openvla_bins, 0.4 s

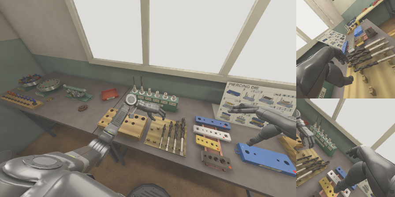R 337 99 359, -18 48 86, -14 -88 46, 96, tips 15 -12 123, 21 106 124, 4 106 125, -13 107 122, -28 104 102. L 69 133 649, 42 71 57, -90 26 36, 44, tips 15 -18 125, 23 -77 125, 6 -76 125, -10 -41 66, -21 -39 60. Base. Head 21 41. Camera 625, 0 -76 -65

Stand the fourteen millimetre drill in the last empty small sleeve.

128 128 128 128 128 128 255 128 128 128 128 128 128 128 128 128 128 128 128 128 128 128 140 175 118 128 152 155 68 128 123 128 128 135 128 128 135 128 128 128 128 128 128 128 128 128 128 128 128
